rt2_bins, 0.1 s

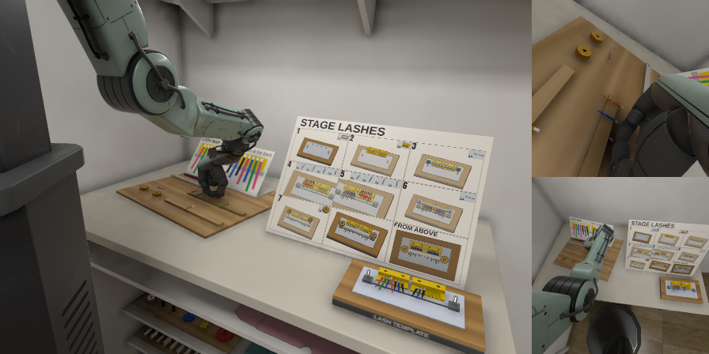R 577 -184 9, 2 1 -100, 77 63 2, 0, tips 22 47 129, 25 63 130, 9 53 81, -13 50 72. Base. Camera -353 -259 384, 94 -8 -32, -8 -100 3

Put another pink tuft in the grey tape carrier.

0 123 125 136 128 128 123 255 128 128 128 128 128 128 128 128 128 128 128 128 128 128 128
